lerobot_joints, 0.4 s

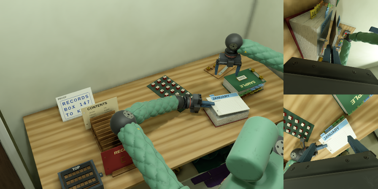R joints 113 88 -91 118 -79 108 80, 550 -571 258, 0 0 -100, -75 -66 0, 102. L joints 98 -7 -118 84 29 50 -29, 530 -458 97, -69 -72 -10, -4 -10 99, 5. Torso joints 539. Base. Camera -101 680 1388, 52 -49 -70, -68 -73 -1
{"right_j1.pos": 112.9, "right_j2.pos": 88.2, "right_j3.pos": -91.3, "right_j4.pos": 118.3, "right_j5.pos": -79.2, "right_j6.pos": 108.1, "right_j7.pos": 80.1, "right_grip.pos": 93, "left_j1.pos": 98.0, "left_j2.pos": -7.2, "left_j3.pos": -117.6, "left_j4.pos": 83.8, "left_j5.pos": 28.8, "left_j6.pos": 50.1, "left_j7.pos": -29.5, "left_grip.pos": 4, "t1.pos": 539.5, "forward.pos": 0.0, "left.pos": 0.0, "turn_left.pos": 0.0}

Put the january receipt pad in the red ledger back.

{"right_j1.pos": 112.9, "right_j2.pos": 88.2, "right_j3.pos": -91.3, "right_j4.pos": 118.3, "right_j5.pos": -79.2, "right_j6.pos": 108.1, "right_j7.pos": 80.1, "right_grip.pos": 93, "left_j1.pos": 97.3, "left_j2.pos": -7.4, "left_j3.pos": -117.6, "left_j4.pos": 83.6, "left_j5.pos": 28.6, "left_j6.pos": 50.1, "left_j7.pos": -29.8, "left_grip.pos": 0, "t1.pos": 539.5, "forward.pos": 0.1, "left.pos": 0.1, "turn_left.pos": 0.0}
